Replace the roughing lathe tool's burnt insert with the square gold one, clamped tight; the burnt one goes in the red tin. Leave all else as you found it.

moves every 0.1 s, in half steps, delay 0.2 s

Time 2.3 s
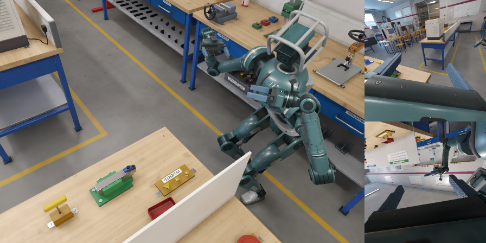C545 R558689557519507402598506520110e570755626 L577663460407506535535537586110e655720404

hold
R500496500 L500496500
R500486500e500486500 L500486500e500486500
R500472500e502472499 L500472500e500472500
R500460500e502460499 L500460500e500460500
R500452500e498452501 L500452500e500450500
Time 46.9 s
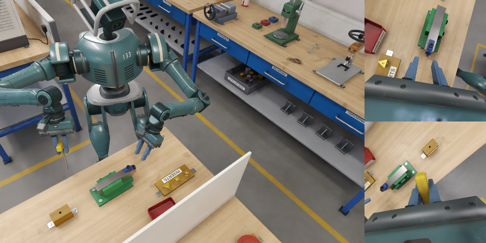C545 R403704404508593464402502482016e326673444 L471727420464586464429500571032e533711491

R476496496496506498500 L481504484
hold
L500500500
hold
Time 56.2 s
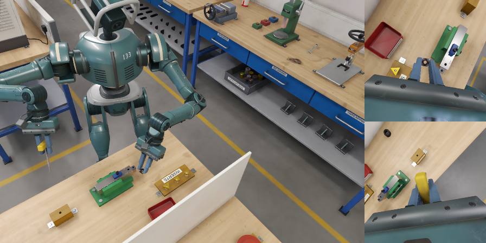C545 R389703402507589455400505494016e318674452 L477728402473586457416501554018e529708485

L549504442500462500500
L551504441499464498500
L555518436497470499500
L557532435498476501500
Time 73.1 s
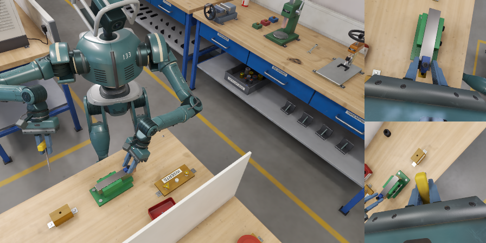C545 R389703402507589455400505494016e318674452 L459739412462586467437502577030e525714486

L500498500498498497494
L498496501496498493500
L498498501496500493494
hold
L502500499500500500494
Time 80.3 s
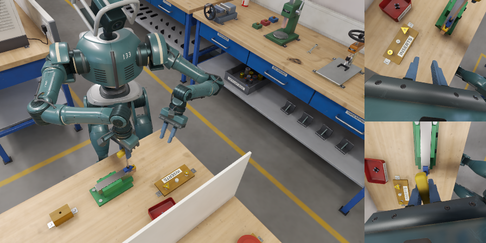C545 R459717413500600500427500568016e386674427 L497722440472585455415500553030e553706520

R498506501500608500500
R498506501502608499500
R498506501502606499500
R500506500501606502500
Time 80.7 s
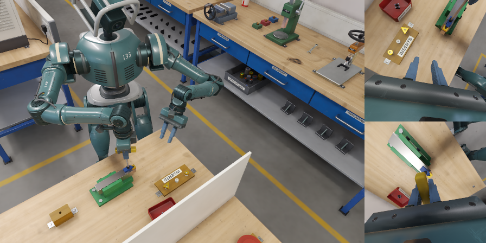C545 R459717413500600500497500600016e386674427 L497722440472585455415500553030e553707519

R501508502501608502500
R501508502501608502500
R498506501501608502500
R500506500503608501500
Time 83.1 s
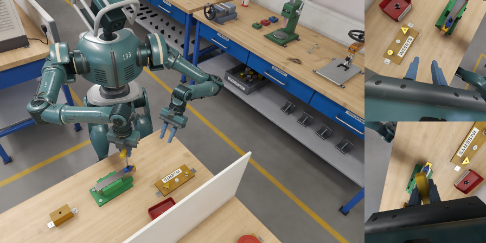C545 R459716413500600500599500489016e386674427 L497722439472585455415500553030e553707519

R499500498500390500500
R499500498500390500500
R499500498500392500500
R500500500500392500500
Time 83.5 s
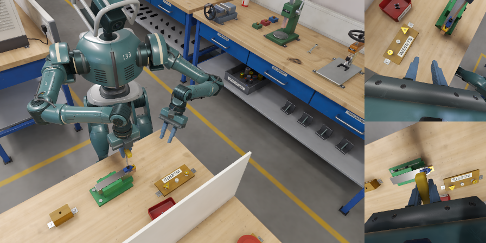C545 R459716413500600500583500556016e386674427 L497722440472585455415500553030e553707519

R500500500500392500500
R500500500500392500500
R502500499500390500500
R502500499500390500500
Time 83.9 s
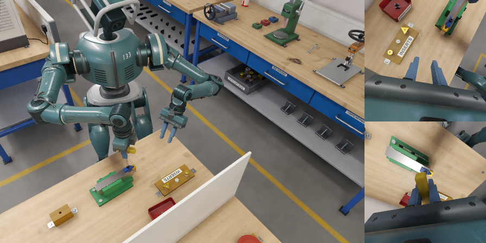C545 R459716413500600500507500600016e386674427 L497722440472585455415500553030e553707519

R500500500500392500500
R500500500500392500500
R500500500500390500500
R502502499500392500500
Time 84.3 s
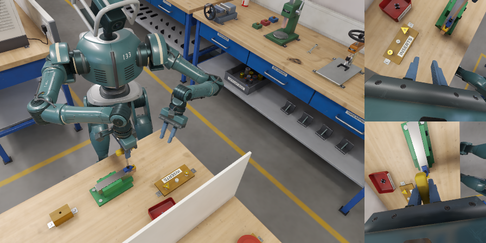C545 R459716413500600500432500573016e386674427 L497722439472585455415500553030e553707519

R502502499500392500500
R501500502501392502500
R501500502501390502500
R500500500500398500500
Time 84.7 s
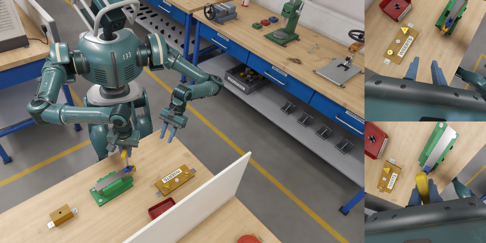C545 R459716413500600500400500501016e386674427 L497722440472585455415500553030e553707519

R500504500500436500500
R500506500500478500500
R500508500
R500508500
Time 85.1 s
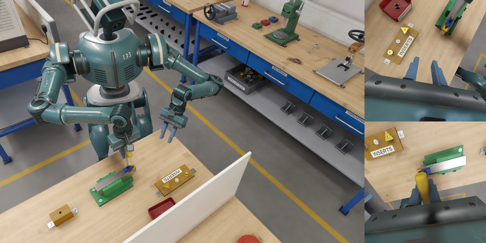C545 R459716413500600500422500438016e387674427 L497722439472585455415500553030e553707519

hold
hold
R500506500500516500500
R500506500500536500500
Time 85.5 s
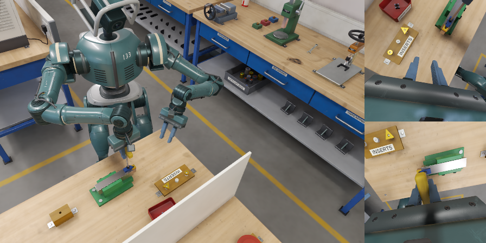C545 R459717413500600500423500437016e387674427 L497722440472585455415500553030e553707519

R500506500502566499500
R499508498502592499500
R498508501500604500500
R498508501500608500500
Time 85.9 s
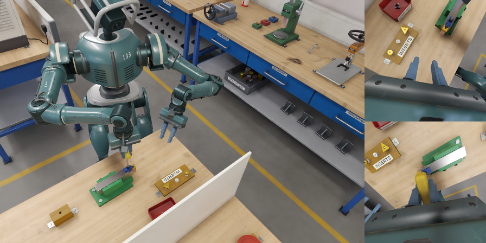C545 R459717413500600500405500467016e387674427 L497722440472585455415500553030e553707519

R500508500503608501500
R499508498503608501500
R498508501500608500500
R498506501500608500500
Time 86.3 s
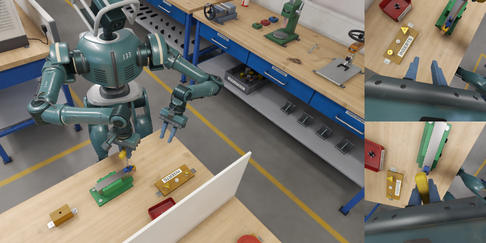C545 R459717413500600501410500544016e386674427 L497722440472585455415500553030e553707519

R498508501500608500500
R498508501501608502500
R498508501501608502500
R498508501501608502500
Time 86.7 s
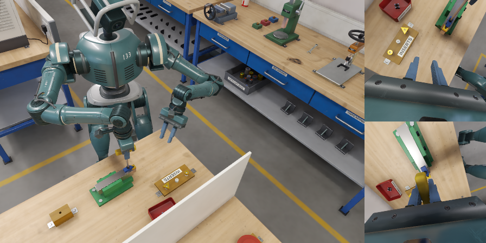C545 R459717413500600500468500595016e386674427 L497722440472585455415500553030e553707519

R498508501501608502500
R498508501501608502500
R498508501501608502500
R498508501501608502500
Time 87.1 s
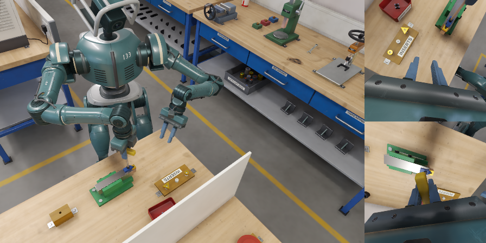C545 R459717413500600500545500589016e386674427 L497722440472585455415500553030e553707519

R498508501501608502500
R500508500501608502500
R500508500501608502500
R500508500501608502500
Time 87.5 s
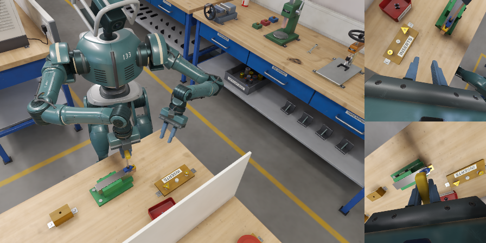C545 R459717413500600500595500531016e386675427 L497722440472585455415500553030e553707519

R500508500500608500500
R500508500500608500500
R500508500502608499500
R500508500503608501500
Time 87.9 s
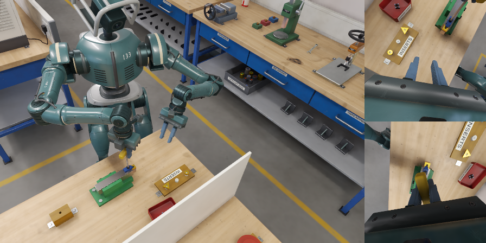C545 R459717413500600500589500454016e386675427 L497722440472585455415500553030e553707519

R500508500503608501500
R500506500501602502500
R500500500501564502500
R500494500501516502500
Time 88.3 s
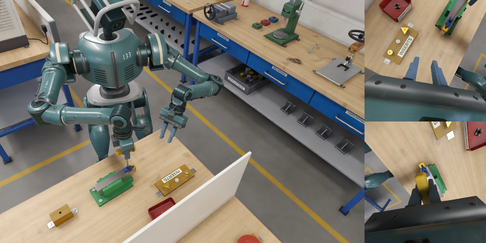C545 R459717413500600500530500405016e386675427 L497722440472585455415500553030e553707519

R498492501500460500500
R498492501500416500500
R500496500500396500500
R500500500500392500500
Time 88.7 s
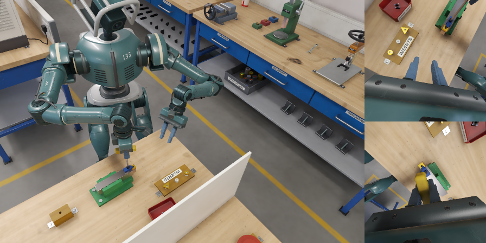C545 R459716413500600500534500406016e387674427 L497722440472585455415500553030e553707519

R500502500500392500500
R498500501500392500500
R498500501502392499500 L500500500
R500500500502390499500
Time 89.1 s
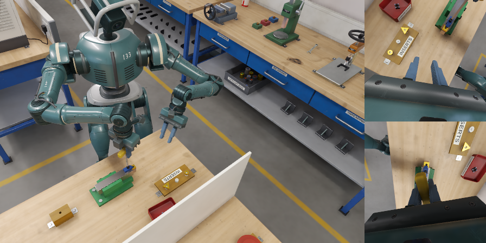C545 R459716413500600500591500459016e387674427 L497722439472585455415500553030e553707519

R500500500500390500500
R500500500500392500500
R499500498500392500500
R499500498500390500500
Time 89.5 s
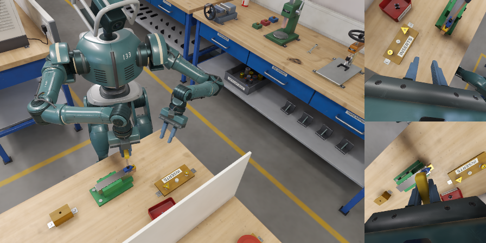C545 R459716413500600501592500538016e386674427 L497722439472585455415500553030e553707519

R500500500499390498500
R500500500499392498500
R499500498500392500500
R500502500500392500500
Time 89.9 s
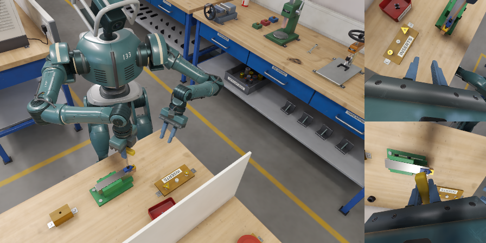C545 R459716413500600500536500593016e386674427 L497722439472585455415500553030e553707519

R502500499500390500500
R502500499500390500500
R500500500500390500500
R500500500500392500500
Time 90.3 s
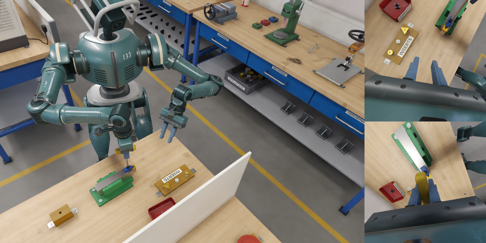C545 R459716413500600500457500590016e386674427 L497722439472585455415500553030e553707519

R500500500500392500500
R502500499500392500500
R503500501500390500500
R501500502500392500500
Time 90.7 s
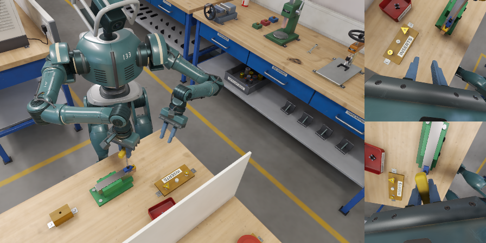C545 R459716413500600500405500530016e386674427 L497722439472585455415500553030e553707519

R500500500500392500500
R500502500500398500500
R500504500500436500500
R500506500500476500500
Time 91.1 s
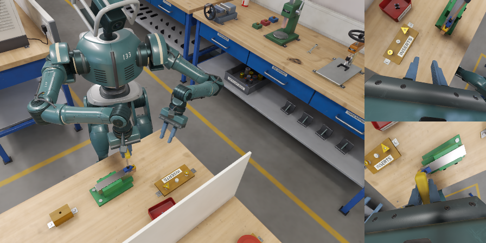C545 R459716413500600501412501453016e386674427 L497722439472585455415500553030e553707519

R500508500
R500508500
hold
hold
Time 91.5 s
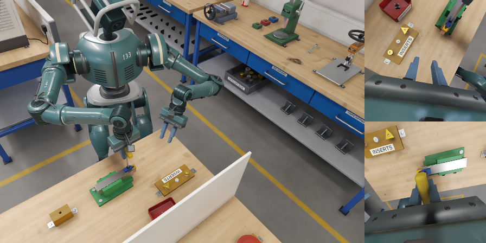C545 R459717413500600500423500436016e386674427 L497722439472585455415500553030e553707519

R500508500501516502500
R500508500501536502500
R498508501500566500500
R498508501500592500500
R498508501502604499500
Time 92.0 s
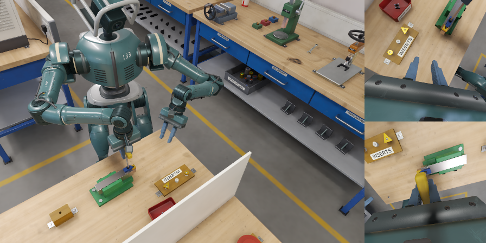C545 R459717413500600500416500446016e387674427 L497722440472585455415500553030e553707519

R500508500503608501500
R500508500501608502500
R498508501501608502500
R498508501500608500500
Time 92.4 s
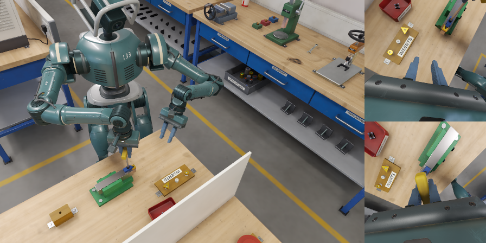C545 R459717413500600500401500516016e386674427 L497722440472585455415500553030e553707519

R498508501502608499500
R498508501502608499500
R498508501501608502500
R498508501501608502500
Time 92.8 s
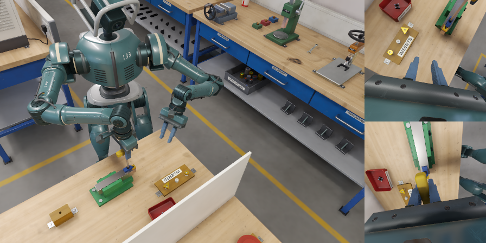C545 R459717413500600500434500575016e386674427 L497722440472585455415500553030e553707519

R498508501501608502500
R498508501501608502500
R498508501501608502500
R498508501501608502500
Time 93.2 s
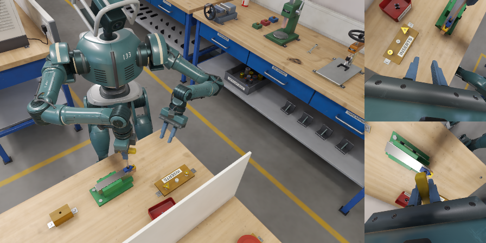C545 R459717413500600500507500600016e386675427 L497722440472585455415500553030e553707519

R498508501501608502500
R500508500501608502500
R500508500501608502500
R500508500501608502500
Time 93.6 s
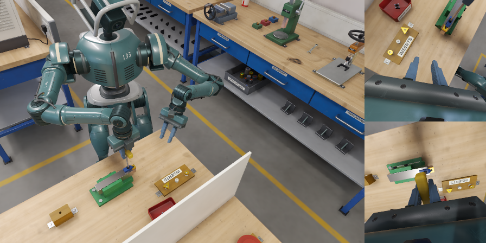C545 R459718413500600500582500557016e386675427 L497722440472585455415500553030e553707519

R500508500500606500500
R500508500500608500500
R500508500503608501500
R500508500503608501500
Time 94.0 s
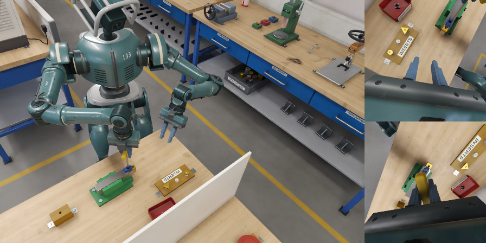C545 R459718413500600500598500482016e386675427 L497722440472585455415500553030e553707519

R500506500501608502500e500512500
R500504500500608500500
R500500500500600500500
R500492500500562500500
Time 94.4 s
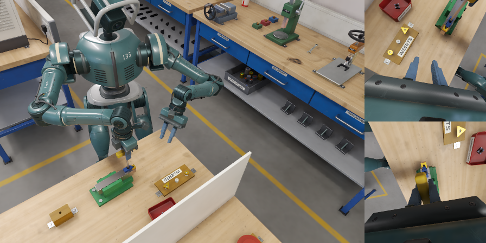C545 R459718413500600500556500417016e387676427 L497722439472585455415500553030e553706519

R500486500501516502500
R498486501500460500500
R498494501500414500500
R500500500500394500500
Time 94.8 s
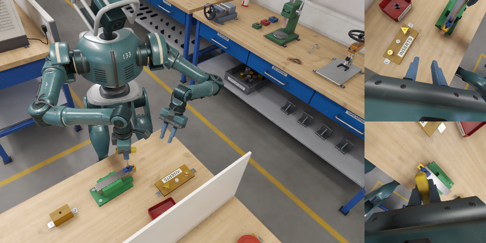C545 R459717413500600500513500401016e387676427 L497722439472585455415500553030e553706520

R500502500500392500500
R500500500500392500500
R498500501500392500500
R498500501500390500500
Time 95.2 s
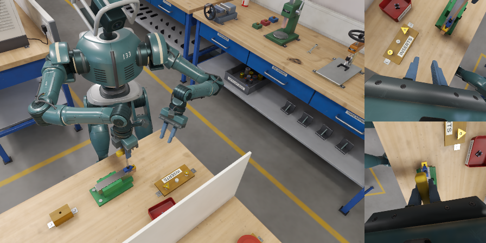C545 R459717413500600500575500434016e387675427 L497722439472585455415500553030e553706520

R500500500500392500500
R500500500500392500500
R500500500500390500500
R499500498500390500500
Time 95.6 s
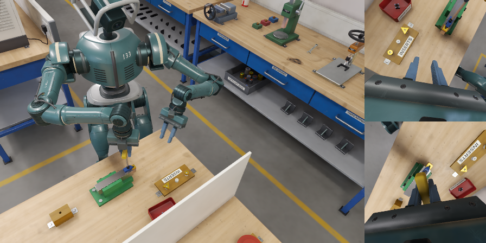C545 R459716413500600500600500508016e386675427 L497722439472585455415500553030e553706520

R499500498500392500500
R499500498500392500500
R500500500500392500500
R500500500500392500500
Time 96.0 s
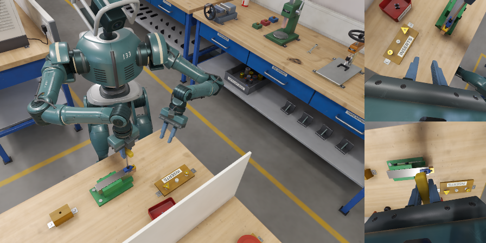C545 R459717413500600500562500579016e386674427 L497722439472585455415500553030e553706520

R502500499500392500500
R501500497500390500500
R500500500500390500500
R500500500502392499500
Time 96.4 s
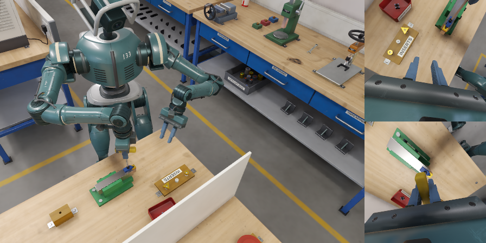C545 R458717413500600500496500600016e386674427 L497722439472585455415500553030e553706520

R502500499502392499500
R502500499500392500500
R501500502500390500500
R501500502500390500500
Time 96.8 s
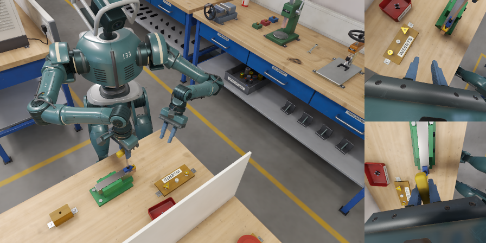C545 R459717413500600501418500558016e386674427 L497722439472585455415500553030e553706520

R500500500500392500500
R500500500500392500500
R500500500500398500500
R500504500500436500500
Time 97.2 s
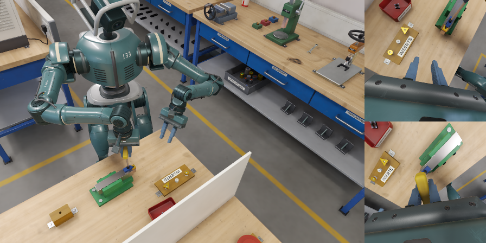C545 R459717413500600501402500480016e387674427 L497722439472585455415500553030e553706520

R500506500
R500508500500496500500
R500508500
hold
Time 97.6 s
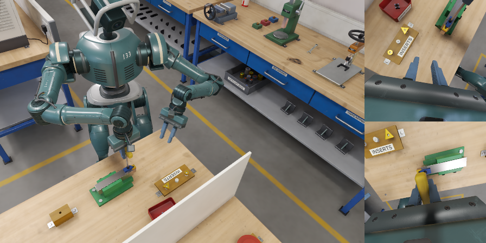C545 R459717413500600501422500437016e387674427 L497722439472585455415500553030e553706520

hold
R500502500
hold
hold
hold
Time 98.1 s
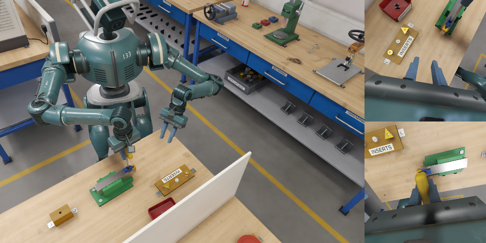C545 R459719413500600500423500436016e386675427 L497722440472585455415500553030e553706520

R500500500500516500500
R500500500500536500500
R498500501500564500500
R498500501500586500500
R498500501500598500500
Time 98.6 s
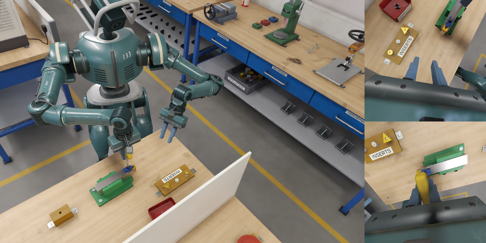C545 R459719413500600500415500447016e387675427 L497722439472585455415500553030e553706520

R500500500501600502500
R500500500503602501500
R498500501500602500500
R498500501500600500500
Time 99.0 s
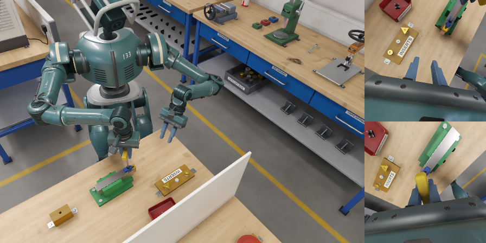C545 R459719413500600500401500513016e386675427 L497722439472585455415500553030e553706520

R498500501500602500500
R498500501501602502500
R498500501501600502500
R498500501500602500500
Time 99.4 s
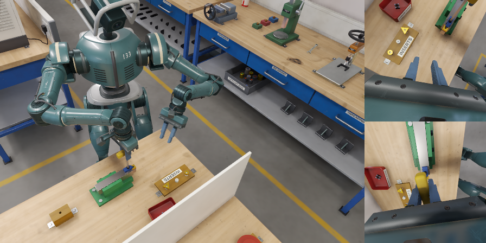C545 R459719413500600500437500578016e386675427 L497722439472585455415500553030e553706520

R498500501500602500500
R498500501501600502500
R498500501501600502500
R499500503501602502500
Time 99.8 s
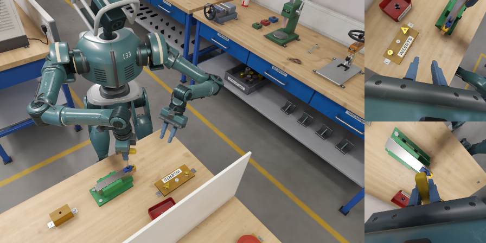C545 R459719413501600500508500600016e386675427 L497722439472585455415500553030e553706520

R499500503501602502500e504510500
R501500502501600502500
R501500502501600502500
R498500501501602502500
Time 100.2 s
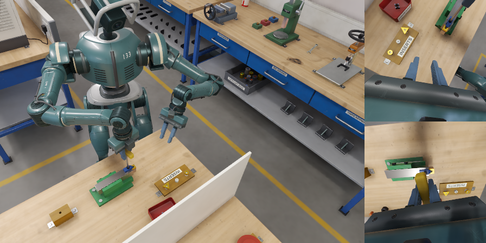C545 R459719413501600500574499567016e386676427 L497722439472585455415500553030e553706520

R498500501500598500500
R498500501501578502500
R500500500501556502500
R500500500501548502500
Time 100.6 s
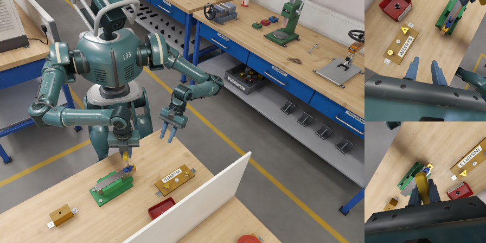C545 R459719413500600500600500499016e386677427 L497722439472585455415500553030e553706519

R498500501500548500500
R498500501500548500500
R500500500503550501500
R500500500503550501500
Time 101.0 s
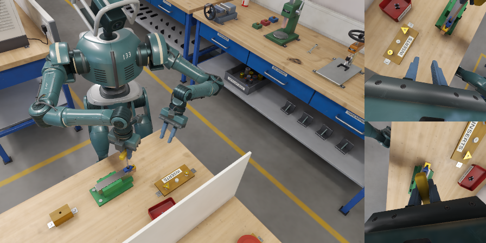C545 R459719413500600500593500463016e387677427 L497722439472585455415500553030e553706519

R498500501500548500500
R498500501500538500500
R500500500501526502500
R500500500501522502500
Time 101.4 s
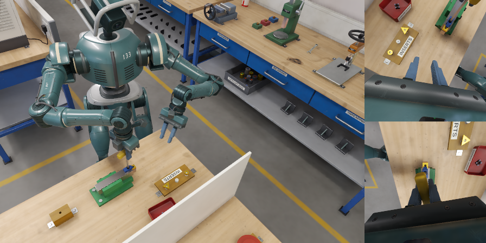C545 R459719413500600500578500437016e387677427 L497722439472585455415500553030e553706519

R498500501500522500500
R498500501500520500500
R500500500501520502500
R500500500501522502500
